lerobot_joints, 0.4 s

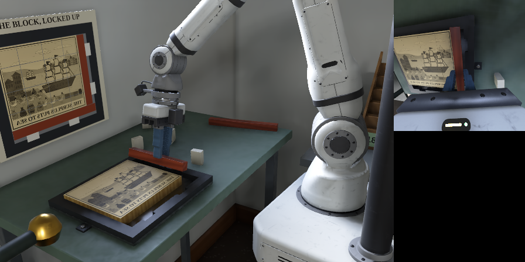R joints -22 10 125 18 43 3, 421 196 66, -2 22 -97, 9 -97 -22, 19. Torso joints 359. Base. Camera -201 803 461, 60 -71 -37, -78 -63 -4
{"j1.pos": -21.8, "j2.pos": 9.7, "j3.pos": 125.1, "j4.pos": 18.3, "j5.pos": 42.9, "j6.pos": 3.5, "grip.pos": 17, "t1.pos": 359.2, "forward.pos": 0.0, "left.pos": 0.0, "turn_left.pos": 0.0}

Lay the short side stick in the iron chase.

{"j1.pos": -21.9, "j2.pos": 11.3, "j3.pos": 126.9, "j4.pos": 19.6, "j5.pos": 39.8, "j6.pos": 1.7, "grip.pos": 8, "t1.pos": 359.3, "forward.pos": 0.0, "left.pos": 0.0, "turn_left.pos": 0.0}
